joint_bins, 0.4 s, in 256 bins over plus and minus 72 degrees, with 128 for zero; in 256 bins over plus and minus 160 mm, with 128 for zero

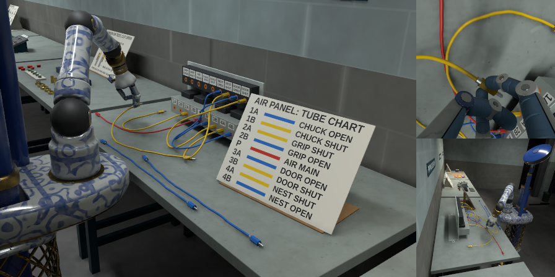R joints -61 42 -12 77 -11 55 71, 470 423 104, 32 -8 -95, 92 -22 33, 17, tips 0 28 102, 9 2 143, -12 0 144. Torso joints 522. Base. Camera -311 -1139 609, 56 75 -36, 80 -60 2

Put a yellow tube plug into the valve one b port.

152 126 136 133 131 117 92 28 128 128 128 128 128 128 128 128 128 128 128 128 128
